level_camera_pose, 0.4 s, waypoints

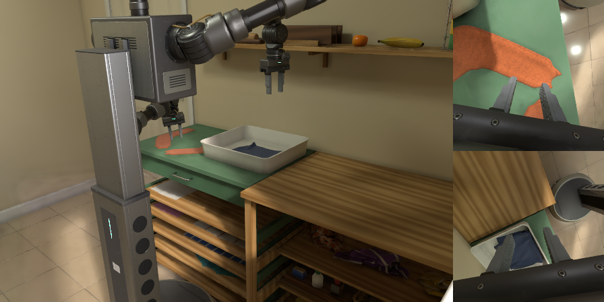R 176 298 1509, 0 100 0, -82 0 -57, 48. L -283 611 1956, 6 99 12, -96 9 -26, 39. Base. Camera 704, -1 34 94, 100 4 0
R544574627500600500418500443048 L429653739506599512404509474039 B500500500

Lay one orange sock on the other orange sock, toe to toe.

L421669739501600500411501454039
